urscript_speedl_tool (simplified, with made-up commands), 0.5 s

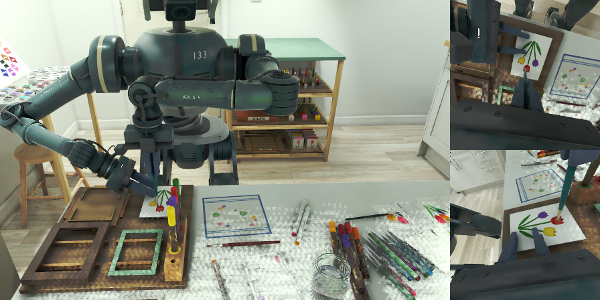R -209 562 802, 83 56 4, 4 0 -100, 30. L -181 457 733, 0 100 0, 100 0 5, 7. Base. Camera 601, 0 48 88, 100 0 0

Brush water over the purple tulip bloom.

right: speedl(in_tool([0.000, 0.000, 0.000, 0.00, 0.00, 0.00]), a=5)
right: rq_move(185)
left: speedl(in_tool([0.005, 0.015, 0.000, 0.00, 0.00, 0.00]), a=5)
left: rq_move(254)
set_base([0.000, 0.000, 0.000])
